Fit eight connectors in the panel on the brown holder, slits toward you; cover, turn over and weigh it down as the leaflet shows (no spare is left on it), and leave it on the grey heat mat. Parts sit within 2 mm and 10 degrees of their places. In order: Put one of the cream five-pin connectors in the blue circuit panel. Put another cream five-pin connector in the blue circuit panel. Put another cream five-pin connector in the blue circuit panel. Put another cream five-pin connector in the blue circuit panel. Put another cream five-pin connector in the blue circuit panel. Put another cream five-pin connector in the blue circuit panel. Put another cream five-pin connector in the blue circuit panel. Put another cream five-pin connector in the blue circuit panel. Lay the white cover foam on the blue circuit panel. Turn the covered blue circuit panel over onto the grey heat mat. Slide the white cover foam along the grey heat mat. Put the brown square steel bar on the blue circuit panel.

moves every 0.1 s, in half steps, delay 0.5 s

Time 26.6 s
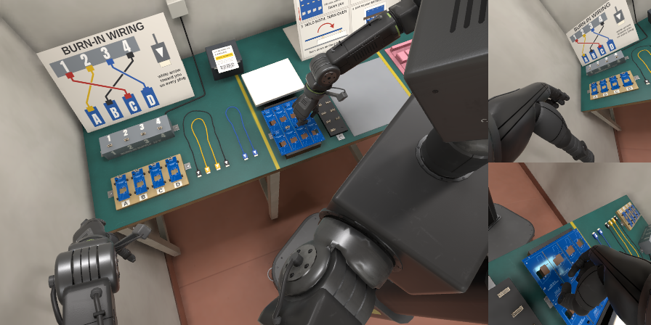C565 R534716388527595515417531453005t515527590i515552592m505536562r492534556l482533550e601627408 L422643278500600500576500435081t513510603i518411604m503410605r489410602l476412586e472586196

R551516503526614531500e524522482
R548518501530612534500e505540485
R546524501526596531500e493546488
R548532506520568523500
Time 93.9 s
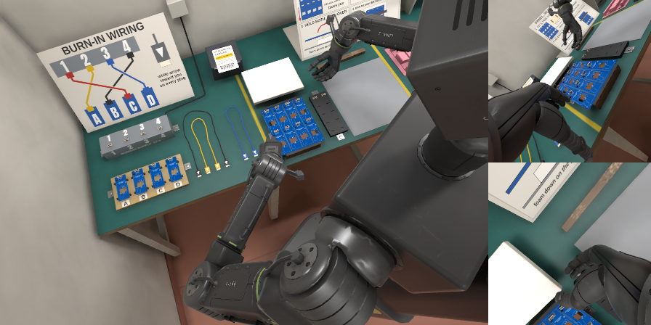C565 R539712434418550472547587516032t513517604i518561606m503562605r490562602l477564592e617649392 L503710350501600509492509401079t513506604i518415606m503415605r490414602l477418589e467667256

hold
hold
R491520495499500502500
R481540494499500504500
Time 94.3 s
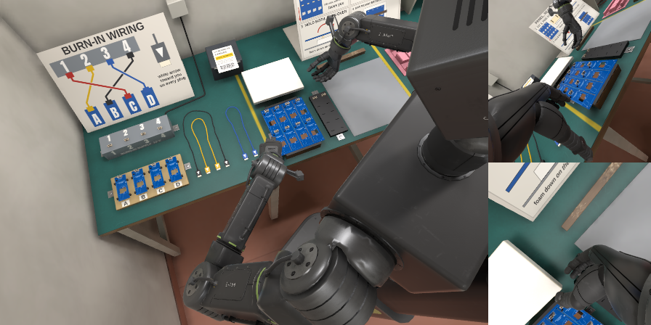C565 R538712434418550472547587516032t513517604i518561606m503562605r490562602l477564592e617649391 L503710350501600509492509401079t513506604i518415606m503415605r490414602l477418589e466667256

R467552490498500506500
R462546489
R458532486
R459516484499502502500
R472504488
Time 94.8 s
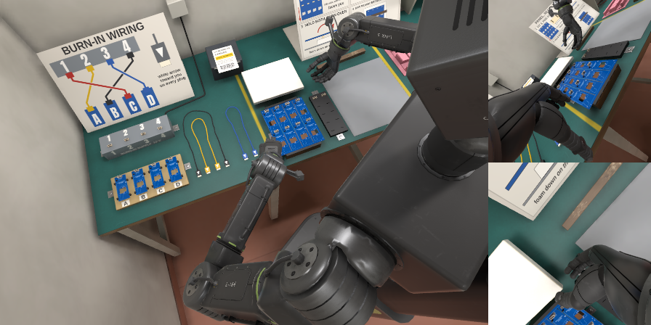C565 R537714433418549472547587516032t513517604i518561606m503562605r490562602l477564592e616649391 L503710350501600509492509401079t513506604i518415606m503415605r490414602l477418589e466667256

hold
R497498497
Rt500502500i500496500m500497500r500497500l500497500
Rt500505500i500494500m500495500r500495500l500495500
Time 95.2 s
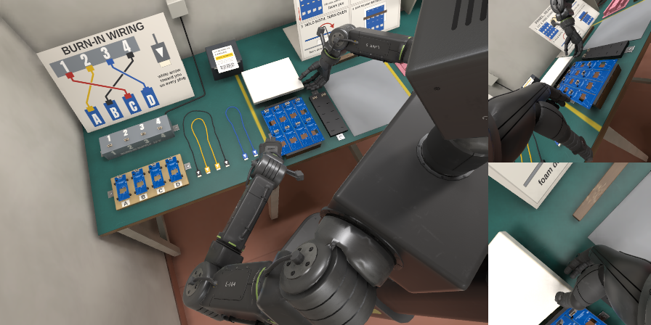C565 R531722432416547472545588515032t513517604i518561606m503562605r490562602l477564592e609656390 L503710350501600509492509401079t513506604i518415606m503415605r490414602l477418589e466667256

Ri500494500m500495500
Rt500504500i500494500m500495500r500495500l500495500
Rt500504500i500494500m500495500r500495500l500495500
Rt500504500i500494500m500495500r500495500l500495500
Rt500504500i500493500m500495500r500495500l500495500
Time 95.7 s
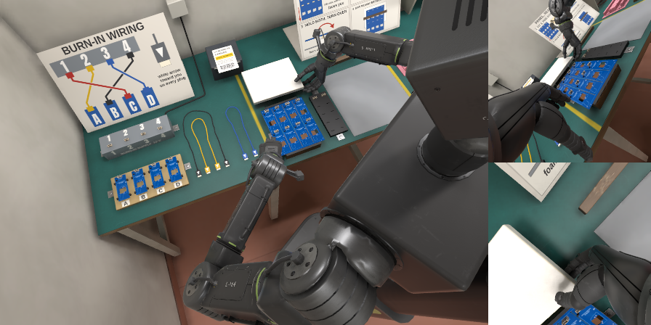C565 R528722431416546472544589514031t513517604i518560606m503561605r490561602l477563592e607657390 L503710350501600509492509401079t513506604i518415606m503415605r490414602l477418589e466667256

Rt499500500i500496500m500495500r500495500l500495500
Ri500499499m500495500r500495500l500495500
Rm500494500r500501500l500495500
Rt500501499m500494499r500502500l500495500
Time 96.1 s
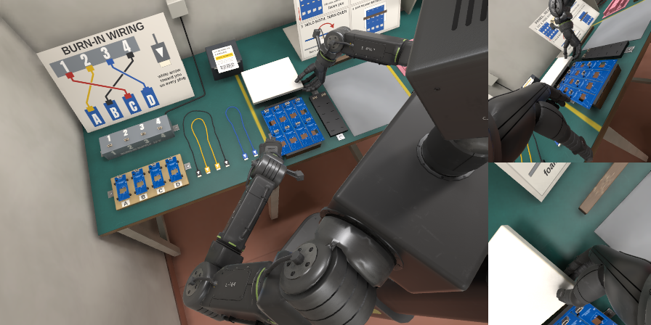C565 R528722431416547472544589514019t513523604i518553606m503555605r490555602l477557592e607657390 L503710350501600509492509401079t513506604i518415606m503415605r490414602l477418589e466667256

Rt501506499i500497499m500499499r500499500l500495500
Rt501511498i500494499r500498499l500496500
Rt501516496i499492498m500499498
R501496496t501514496m500496498r500498499
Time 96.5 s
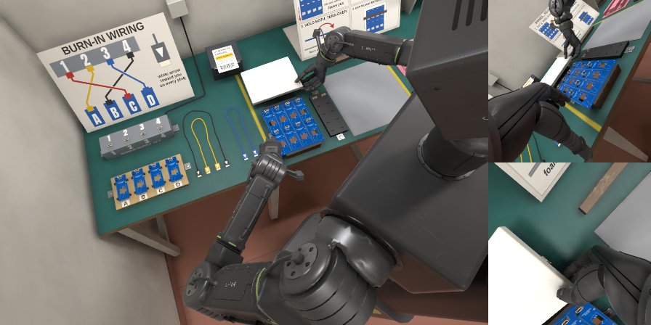C565 R528722431416546472544589514014t512522605i518548606m503549606r489550602l477550592e607657390 L503710350501600509492509401079t513506604i518415606m503415605r490414602l477418589e466667256

R501484496i499492497m500495498r500499500l500499500
R501464498
R501434498r500499500e520478510
R503412490e530468511
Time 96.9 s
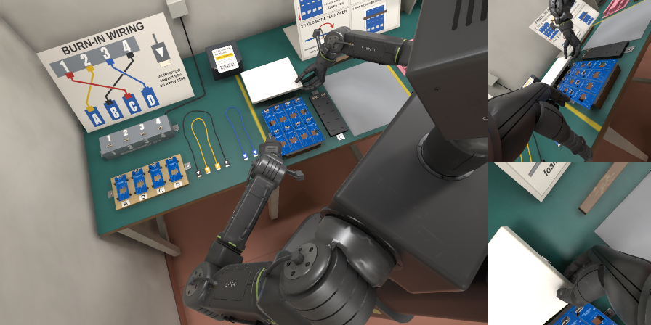C565 R528722431416547472544589514012t513523605i518548605m503548606r489550602l477544592e607657390 L503710350501600509492509401079t513506604i518415606m503415605r490414602l477418589e466667256

R511412462500498500500
R523430428
R534456397500496500500
R541472383
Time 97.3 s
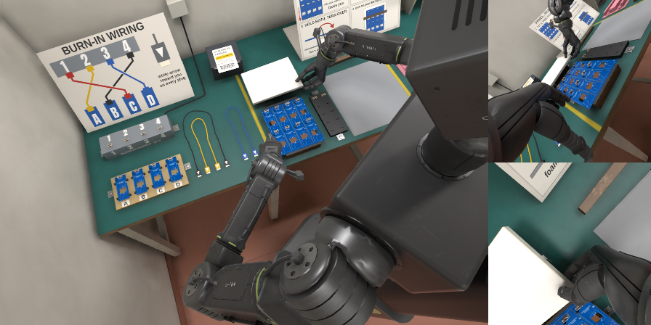C565 R528720431416547472544588514009t513526604i517547605m503547605r489549602l476543592e608656390 L503710350501600509492509401079t513506604i518415606m503415605r490414602l477418589e466667256

R543482375499496502500
R540486376498496501500e566450480 L501498498
R536488390498494501500t500512497i500493498r500499500
R528490412
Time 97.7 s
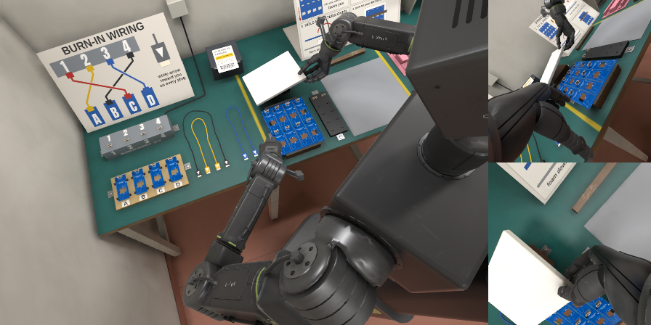C565 R530706426416547472545588515008t513526604i517546605m503546605r489548602l476543592e616650391 L503710350501600509492509401079t513506604i518415606m503415605r490414602l477418589e467666256

R516494444
hold
R503498490
hold
